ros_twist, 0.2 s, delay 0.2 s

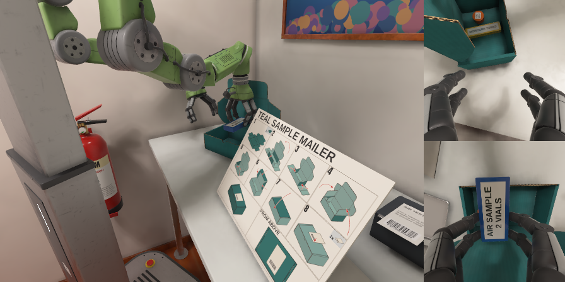R 513 -167 146, 0 -1 -100, 9 100 -1, 45, tips 19 -30 146, 18 30 146, -18 30 146, -18 -30 146. L 530 49 125, -9 -44 -90, -96 29 -5, 103, tips 18 60 147, 18 -59 147, -18 -60 147, -18 60 147. Base. Camera -257 -682 490, 68 60 -42, 64 -77 -7

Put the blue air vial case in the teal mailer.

right_twist: {linear: {x: 0.046, y: 0.131, z: -0.156}, angular: {x: 0.00, y: 0.00, z: 0.00}}
right_gripper: {position: 0.030}
right_thumb: {thumb_x: 0.000, thumb_y: 0.000, thumb_z: 0.000}
right_index: {index_x: 0.000, index_y: 0.000, index_z: 0.000}
right_middle: {middle_x: 0.000, middle_y: 0.000, middle_z: 0.000}
right_ring: {ring_x: 0.000, ring_y: 0.000, ring_z: 0.000}
left_twist: {linear: {x: 0.012, y: -0.021, z: -0.028}, angular: {x: -0.08, y: 0.09, z: 0.27}}
left_gripper: {position: 0.103}
left_thumb: {thumb_x: 0.000, thumb_y: 0.000, thumb_z: 0.000}
left_index: {index_x: 0.000, index_y: 0.000, index_z: 0.000}
left_middle: {middle_x: 0.000, middle_y: 0.000, middle_z: 0.000}
left_ring: {ring_x: 0.000, ring_y: 0.000, ring_z: 0.000}
cmd_vel: {linear: {x: 0.000, y: 0.000}, angular: {z: 0.00}}
